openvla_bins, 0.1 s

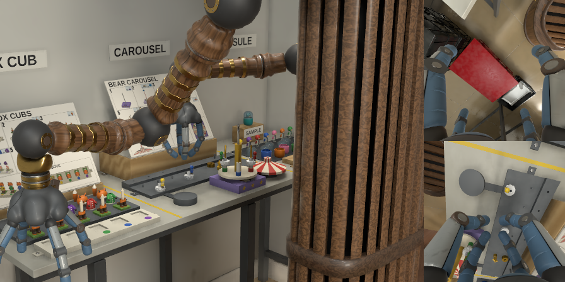R -100 40 2011, 1 97 25, -21 -25 95, 34, tips 0 -27 179, 26 0 179, 0 26 179, -27 0 178. L -374 269 1288, 0 97 25, 76 -16 63, 195, tips 0 110 179, 110 0 179, 0 -110 179, -110 0 179. Base. Camera 1487, 0 -97 -25

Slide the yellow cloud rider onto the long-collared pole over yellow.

116 136 124 129 143 131 44 128 128 128 128 128 128 128 128 128 128 128 128 128 128 128 128 128 128 255 128 128 128 128 128 128 128 128 128 128 128 128 128 128 128
